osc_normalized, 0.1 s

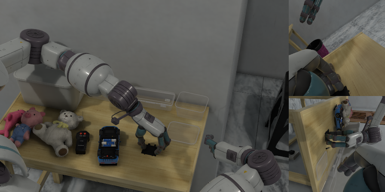R 905 -247 137, 63 59 -50, -69 73 0, 119, tips 21 -14 152, 29 128 154, 6 130 155. L 721 -20 21, 1 0 -100, -70 71 0, 37, tips 20 -25 154, 34 -81 155, 10 -85 155. Camera 67 -1087 1388, 38 65 -66, 86 -50 0

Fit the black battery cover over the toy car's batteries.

[0.000, 0.000, 0.000, 0.000, 0.000, 0.000, -1.00, 0.000, 0.000, 0.000, 0.000, 0.000, 0.000, 0.000, 0.000, 0.000, -0.001, -0.001, 0.026, 0.000, 0.000, 0.000, 0.62, 0.000, 0.000, 0.000, 0.000, 0.000, 0.000, 0.000, 0.000, 0.000]
